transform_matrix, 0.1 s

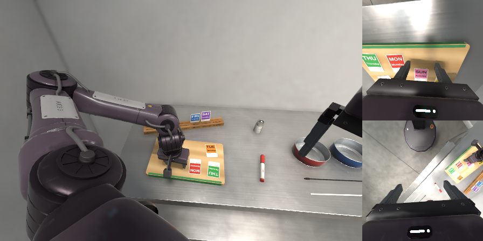R 376 8 451, 0 0 -100, 0 100 0, 110. L 354 392 54, 18 14 -97, -58 81 0, 64. Camera 108 66 675, 47 56 -68, 76 -65 0
right matrix: -1.000 0.000 -0.002 0.376 0.000 1.000 -0.001 0.008 0.002 -0.001 -1.000 0.451; gripper: 0.110
left matrix: -0.792 -0.583 0.184 0.354 -0.567 0.813 0.135 0.392 -0.228 0.003 -0.974 0.054; gripper: 0.064

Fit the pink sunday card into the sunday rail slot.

right matrix: -1.000 0.000 -0.001 0.376 0.000 1.000 0.000 0.008 0.001 0.000 -1.000 0.451
left matrix: -0.789 -0.586 0.183 0.358 -0.570 0.810 0.136 0.395 -0.228 0.003 -0.974 0.056
